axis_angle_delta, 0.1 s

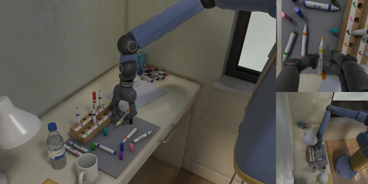R 705 -227 74, 9 6 -99, 100 2 9, 9, tips 0 -19 177, 15 13 178, -15 13 178. Base. Camera 151 670 922, 39 -73 -56, -87 -48 3

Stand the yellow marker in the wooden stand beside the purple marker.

position: 0.9 0.6 3.3; rotation: 0.51 -0.61 -0.61 15.2; gripper: 0.0; thumb: 0.0 0.5 -0.2; index: 0.0 -0.2 -0.1; middle: 0.0 -0.4 -0.1
base: 0.0 0.0 0.0
